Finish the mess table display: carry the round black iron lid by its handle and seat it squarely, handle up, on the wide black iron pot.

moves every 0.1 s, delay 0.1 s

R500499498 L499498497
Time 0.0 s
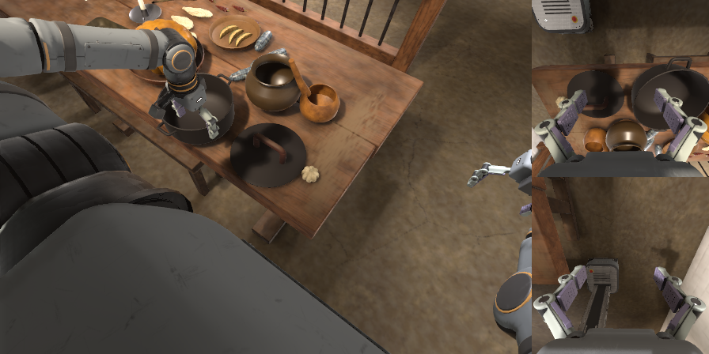C561 R634651319500600500580500440106e585592254 L456651370500600500420500560106e406555319

L500498498500503500500
L505499499500507501500
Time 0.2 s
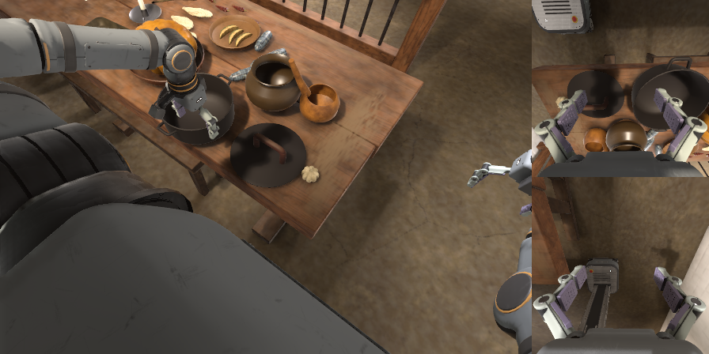C561 R634651319500600500580500440106e585592254 L456651370500600500420500560106e405555319

L511501500500513501500
L519504501500518502500
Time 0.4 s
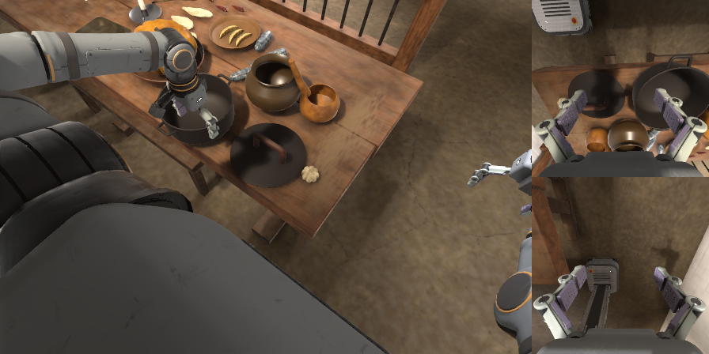C561 R634651319500600500580500440106e585591254 L457651370500600499423500564106e404560317

L525505503501522502500
L530507505501525503500
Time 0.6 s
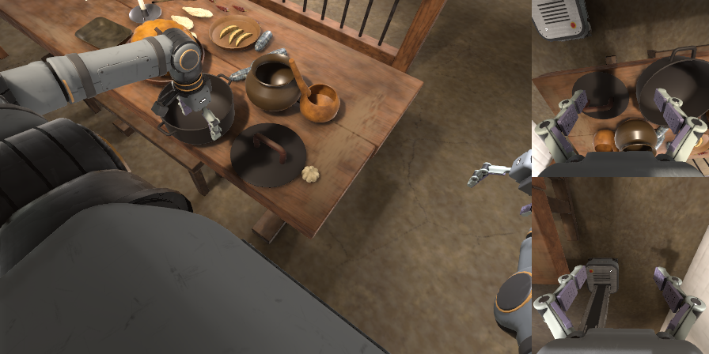C561 R634651319500600500580500440106e585591254 L459652371499600499430500571106e406572313

L533507506501526503500
L534508506501526503500
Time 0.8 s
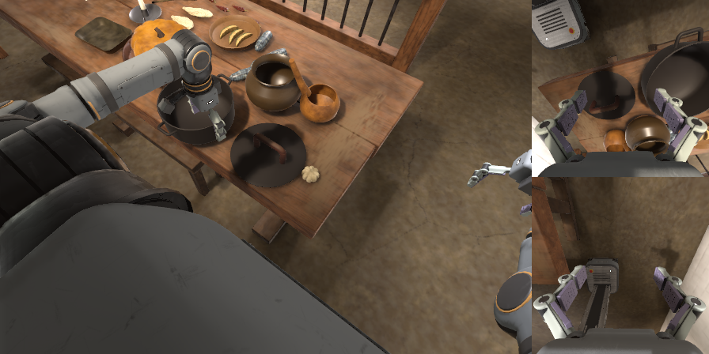C561 R634651319500600500580500440106e585591254 L464653372498600500440499580106e411585311

L534507505501525503500
L533507505502525503500
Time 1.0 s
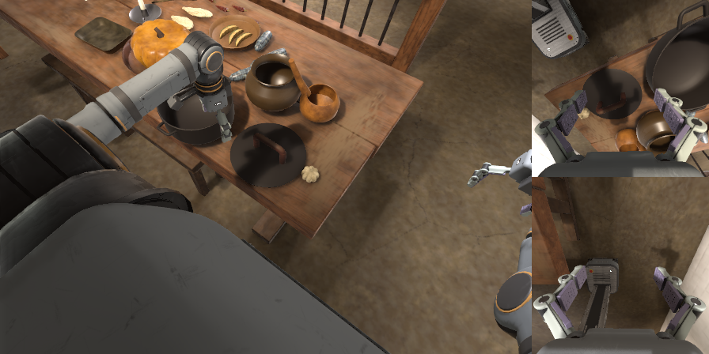C561 R634651319500600500580500440106e585591254 L469655374496600501452498588106e418595309

L533507506502525502500
L533508506502525502500
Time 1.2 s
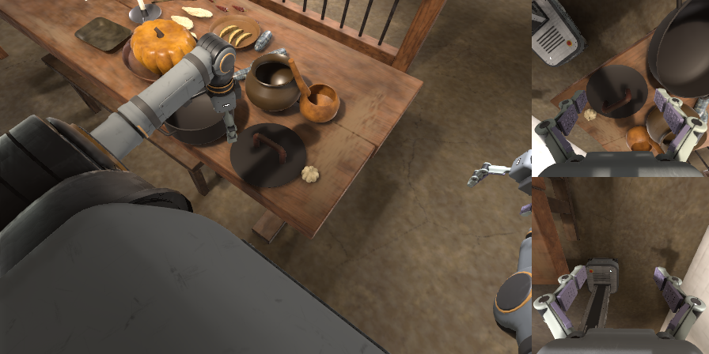C561 R634651319500600500580500440106e585591254 L474656375495600502465497593106e426601309

L533508507502526502500
L532509507502526502500
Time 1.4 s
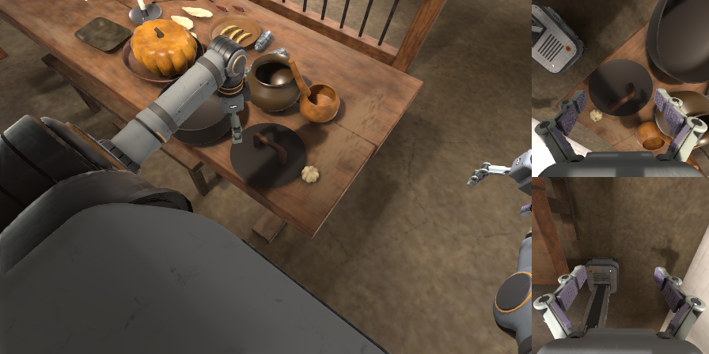C561 R634651319500600500580500440106e585592254 L480657376495600503478496597106e433606308

L532510507502526502500
L531512506502525502497
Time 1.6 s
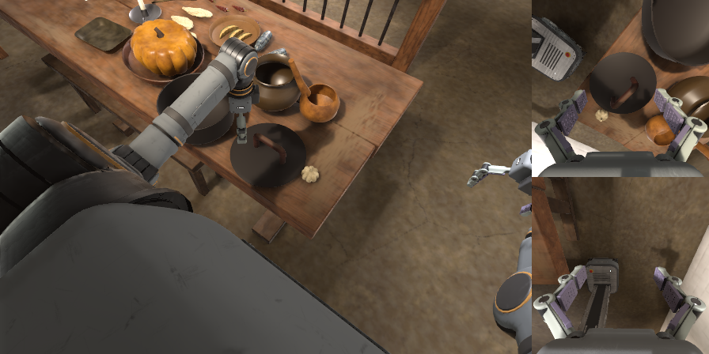C561 R634651319500600500580500440106e585592254 L485659377494600505493495600106e440609308

L530514506503525502500
L528516507503525501495
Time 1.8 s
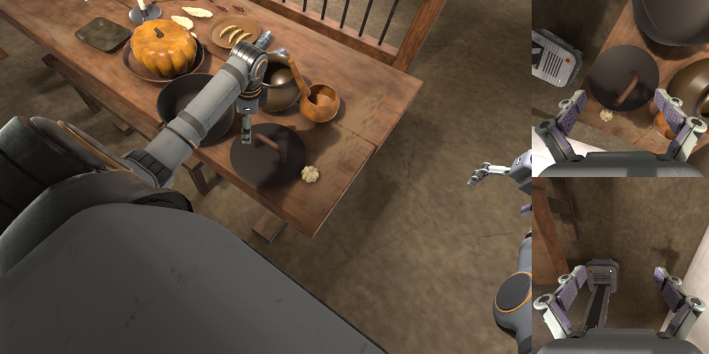C561 R634651319500600500580500440106e585592254 L489661379494600506506494600106e446611307

L526518508503525501500
L523522507503525501500
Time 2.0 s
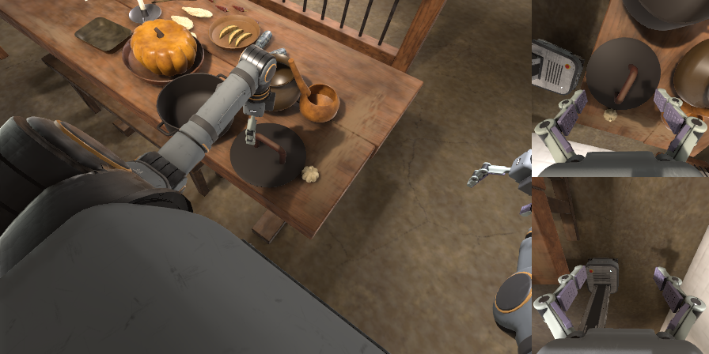C561 R634651319500600500580500440106e585592254 L494664380494599508520493598106e452613307

L519523506503525501500
L513523505503525501492
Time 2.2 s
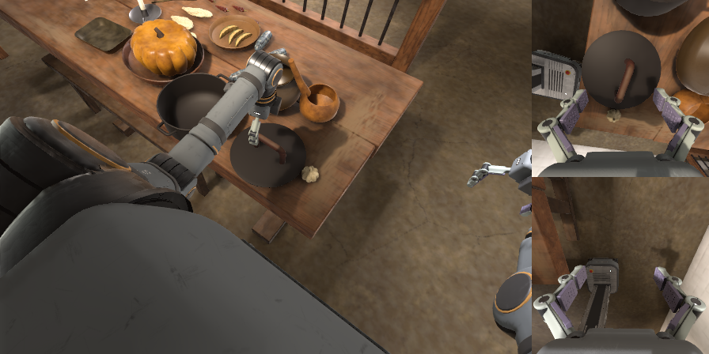C561 R634651319500600500580500440106e585592254 L498668382494599510534492594101e456614307

L508518504503523500500
L503514502502520500500
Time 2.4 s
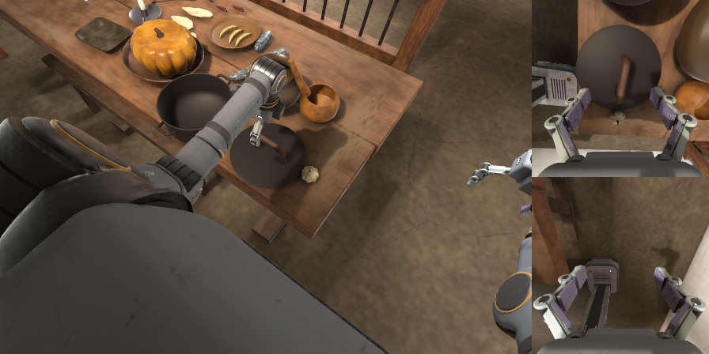C561 R634651319500600500580500440106e585592254 L500672383495599512546491588096e459614306

L501508500502514500500
L500504499501508500500
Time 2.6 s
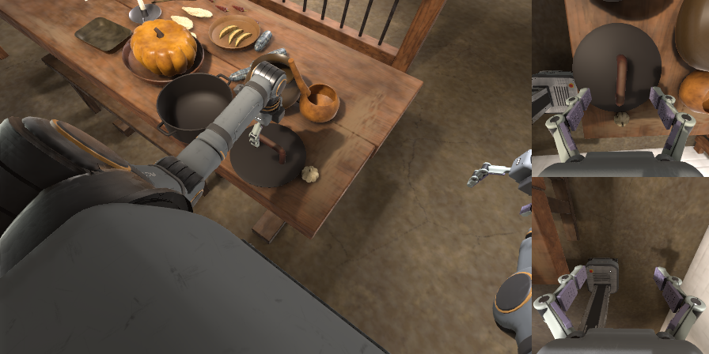C561 R634651319500600500580500440106e585592254 L501674383497599514556490582096e460614305

hold
hold
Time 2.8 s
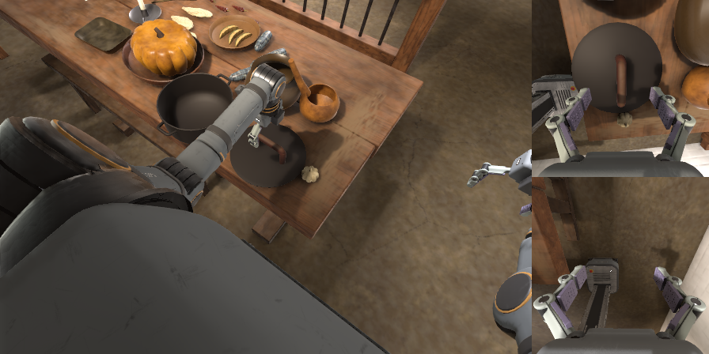C561 R634651319500600500580500440106e585592254 L501675383497599515559490580096e460615305

hold
hold
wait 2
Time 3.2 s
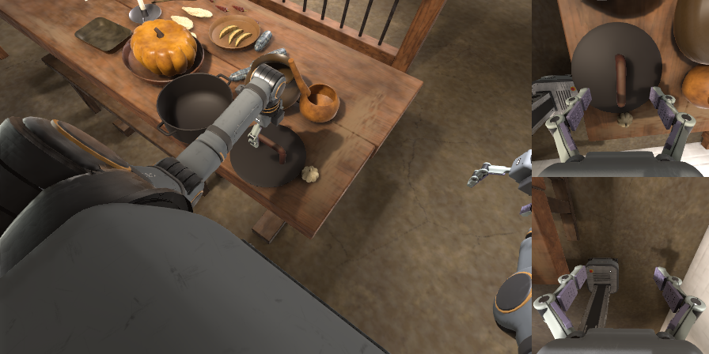C561 R634651319500600500580500440106e585592254 L501675383497599515560490580096e459615305

L499497498
hold
hold
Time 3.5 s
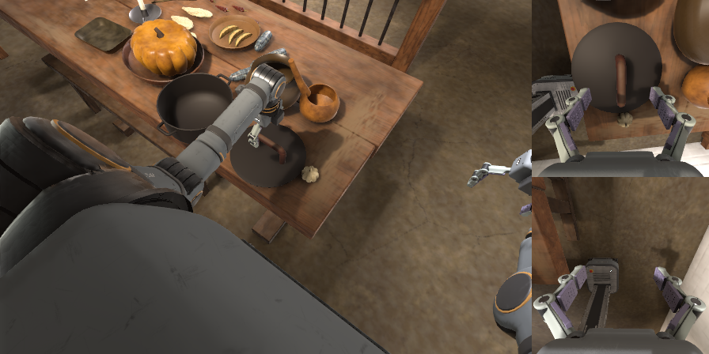C561 R634651319500600500580500440106e585592254 L501675383497599515560490580096e459615305

hold
L499500499
L501506499
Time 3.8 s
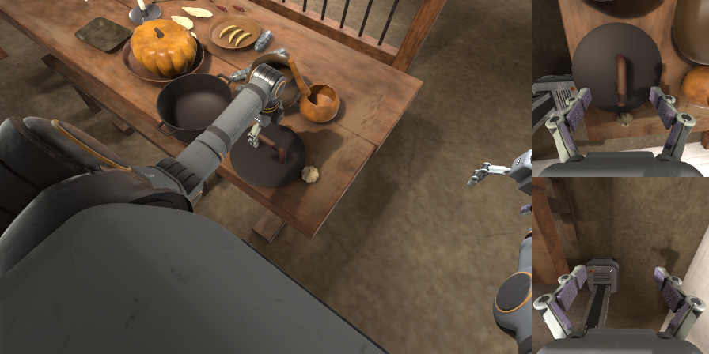C561 R634651319500600500580500440106e585592254 L501674383497599515560490580096e459615305

L504513500
L506524501500501499500
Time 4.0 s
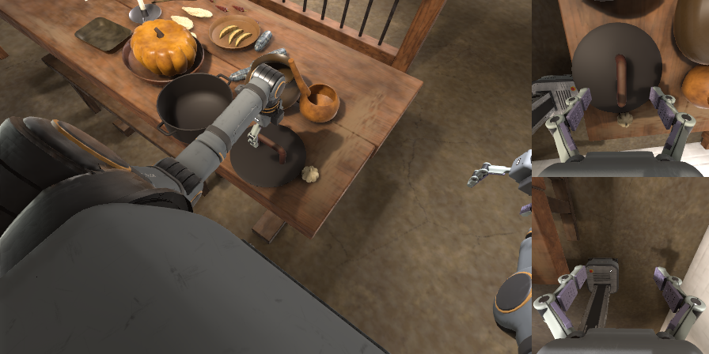C561 R634651319500600500580500440106e585592254 L500675383497599515560490580096e459615305

L507531502
L505533502
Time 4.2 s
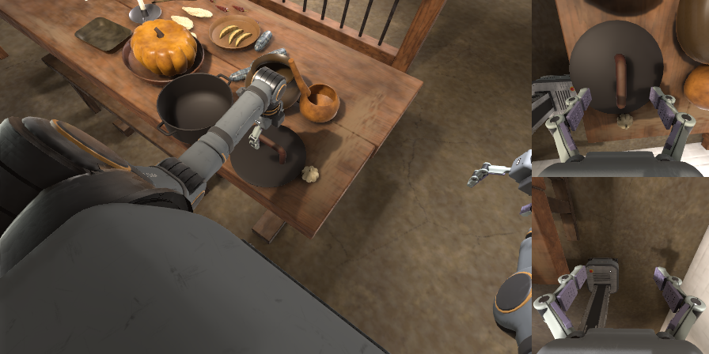C561 R634651319500600500580500440106e585592254 L502678383498599514560490579096e461615305

L503530502501501500479
L501523502501501500500
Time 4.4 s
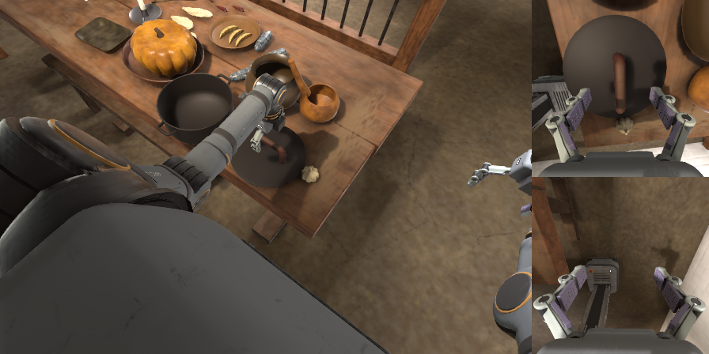C561 R634651319500600500580500440106e585592254 L502684384498599514560490579096e463614306

L500516500
L500508500
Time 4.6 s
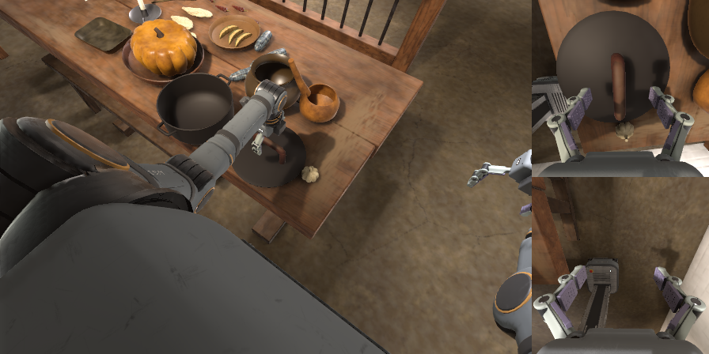C561 R634651319500600500580500440106e585592254 L503688384498599514561490579091e465614306

L500503499500501500500
hold
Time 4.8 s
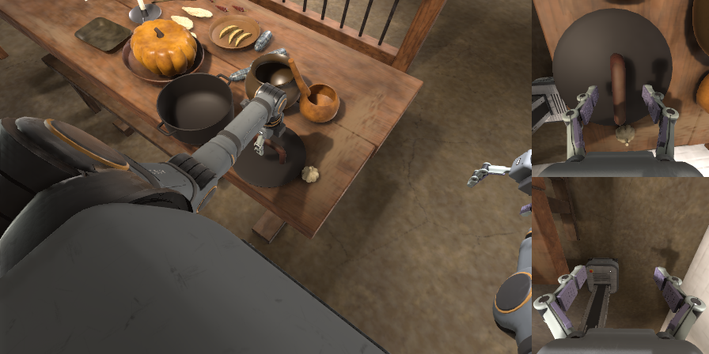C561 R634651319500600500580500440106e585592254 L503690385498599515561490579075e466614307

L500499499500501500460
L499499499500500500460
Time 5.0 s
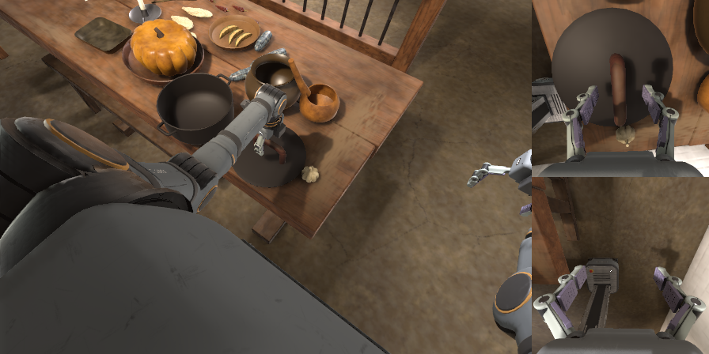C561 R634651319500600500580500440106e585592254 L503691385498599514561490578075e466613307

L499499499500500500460
L499499498500500500460
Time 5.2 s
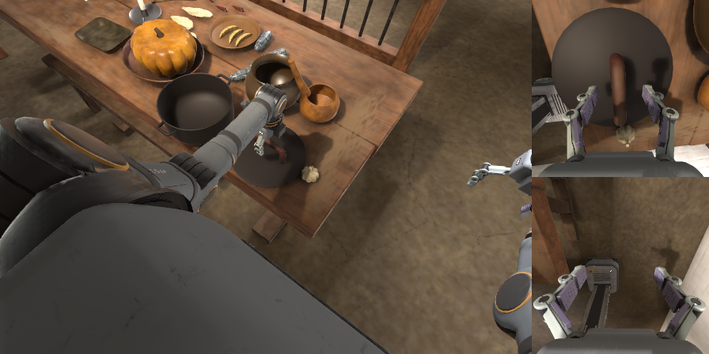C561 R634651319500600500580500440106e585592254 L503691385498599514562490578072e466613307

L499498498500500500460
L500498498500500500460
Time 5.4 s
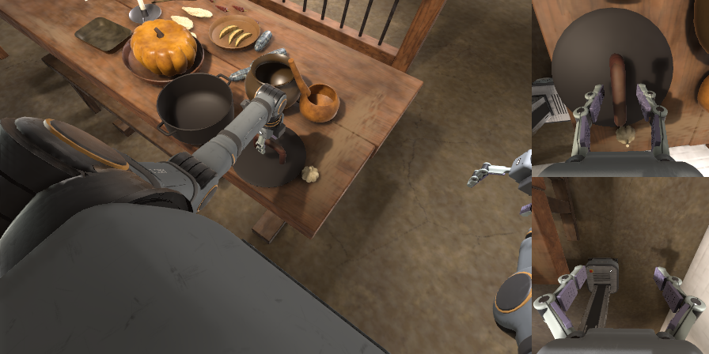C561 R634651319500600500580500440106e585592254 L503691385498599514561490578049e466613307

L500498499501500500465
hold
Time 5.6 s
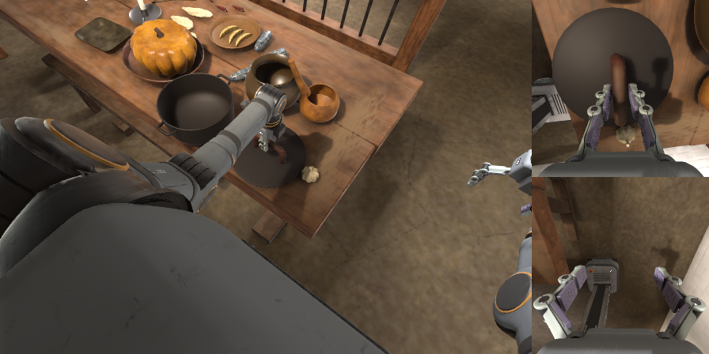C561 R634651319500600500580500440106e585592254 L503691384498599514561490578022e466613307

hold
hold
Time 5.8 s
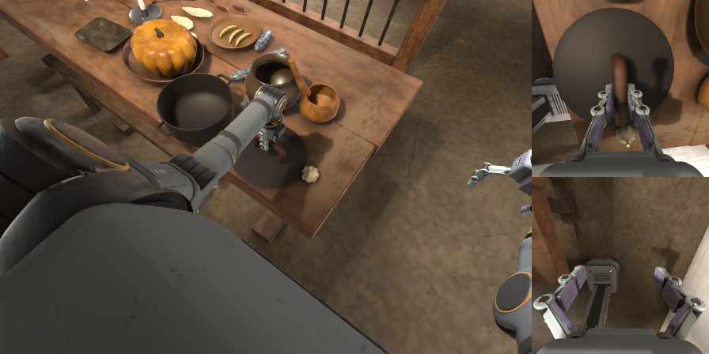C561 R634651319500600500580500440106e585592254 L503691385498599515561490578021e466614307

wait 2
L500490500
L499480500
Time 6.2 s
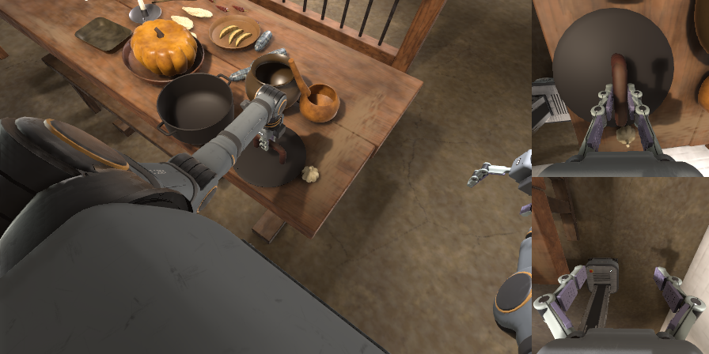C561 R634651319500600500580500440106e585592254 L503691385498599515561490578021e466614307

L499464501
L498448501
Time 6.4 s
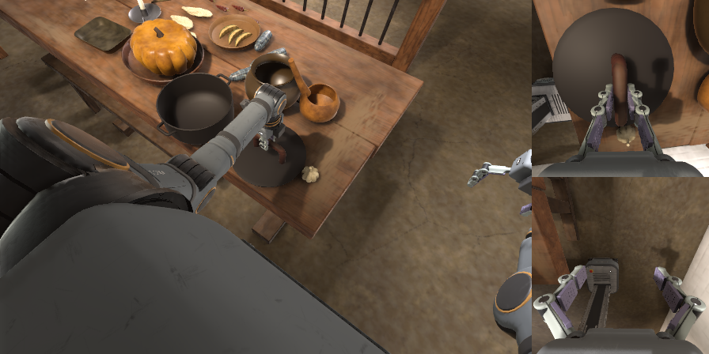C562 R634651319500600499580500440106e585591253 L502689384498599514562490578021e465614305

L497432500
L496424499
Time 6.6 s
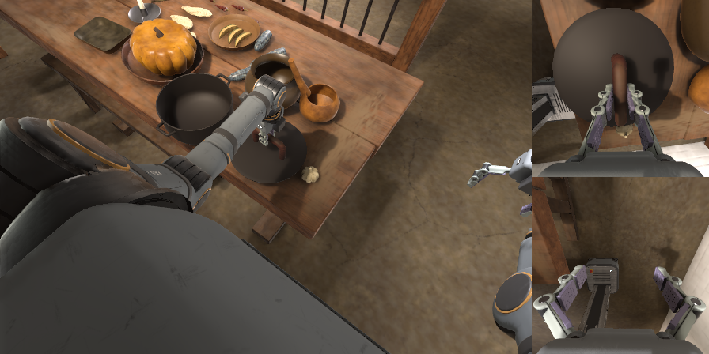C562 R634651318500600499580500440106e584592252 L502682384498599514562490578021e463614305

L496419501
L493421503
